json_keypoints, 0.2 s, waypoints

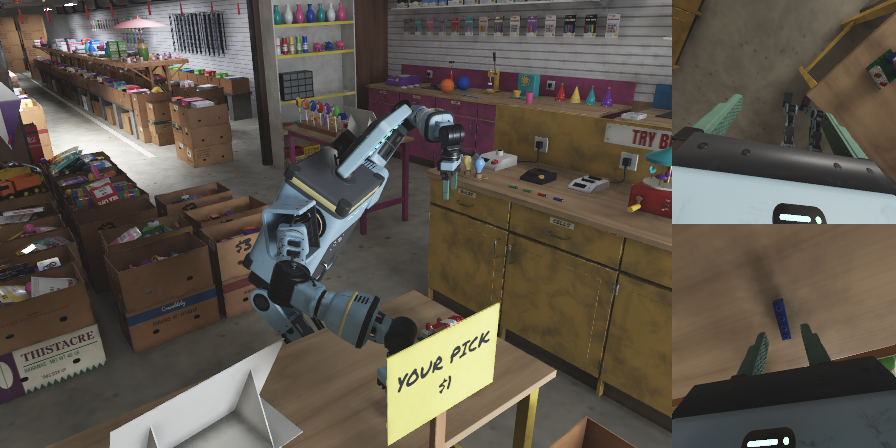R 516 -547 57, 0 0 -100, 59 81 0, 46. L 433 248 362, 1 0 -100, 0 -100 0, 110. Base. Camera 842 -1535 984, -41 83 -38, 90 43 -4
{"right": {"points": [515.1, -546.7, 177.3, 496.2, -573.7, 57.3, 535.0, -520.5, 57.2]}, "left": {"points": [432.6, 247.8, 482.3, 433.6, 183.2, 362.1, 433.4, 313.2, 362.5]}, "base": [0.0, 0.0, 0.000]}

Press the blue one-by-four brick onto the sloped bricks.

{"right": {"points": [511.4, -544.7, 161.3, 497.2, -565.3, 41.3, 526.6, -525.0, 41.2]}, "left": {"points": [433.3, 248.1, 482.7, 433.5, 183.1, 362.7, 433.3, 313.1, 362.7]}, "base": [0.1, 0.0, 0.000]}
